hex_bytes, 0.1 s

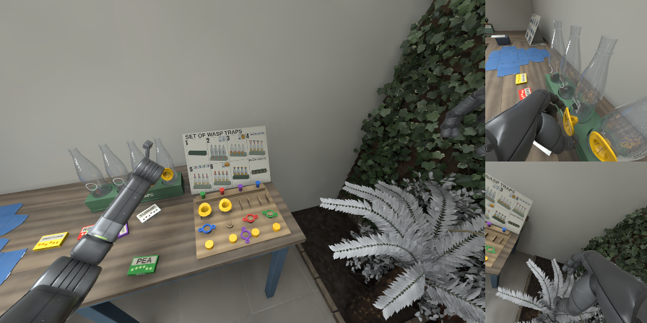R 440 164 295, 0 100 0, 9 0 100, 52, tips 15 13 124, 24 80 125, 7 80 125, -10 40 66, -21 39 59. L -400 492 537, 0 78 63, 99 -8 9, 34, tips 16 -14 124, 15 -80 125, 7 -45 63, -10 -43 56, -22 -42 51. Base. Head 0 36. Camera 645, 0 59 81, 100 0 0

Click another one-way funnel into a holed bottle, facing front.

80080080080080080076480080080080080080080080080080080080080080080082E7898047EF828724CCA800800800800800800800800800800800800800800800800800800800800
